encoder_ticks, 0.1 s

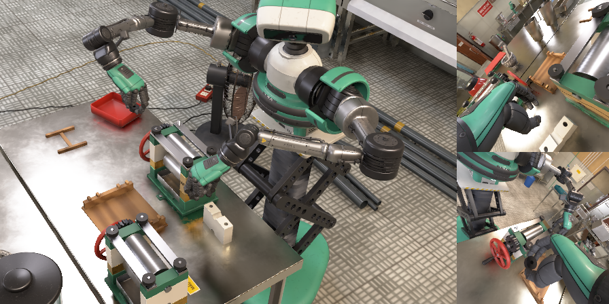R joints 112 38 -91 68 135 -96 -80, 519 -153 243, 1 0 -100, -44 90 0, 21, tips 15 29 124, 24 65 125, 5 65 125, -10 43 56, -22 42 51. L joints 118 66 -106 120 77 -57 36, 500 178 147, 0 0 -100, -92 39 0, 19, tips 15 -30 124, 24 -64 126, 7 -64 125, -10 -40 66, -21 -39 60. Torso joints 239. Base. Camera 1174 1072 1183, -50 -60 -62, -80 60 7
3324,2482,1009,2824,3583,952,1140,21,15,29,124,24,65,125,5,65,125,-10,43,56,-22,42,51,3390,2795,837,3411,2926,1404,2463,19,15,-30,124,24,-64,126,7,-64,125,-10,-40,66,-21,-39,60,239,0,0,2048

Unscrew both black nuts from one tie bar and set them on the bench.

3315,2502,1005,2849,3573,991,1171,6,17,45,119,22,56,122,5,58,122,-10,43,56,-21,41,52,3398,2795,849,3415,2950,1395,2441,33,15,-22,124,24,-71,126,7,-72,125,-10,-40,66,-21,-39,60,239,0,0,2048
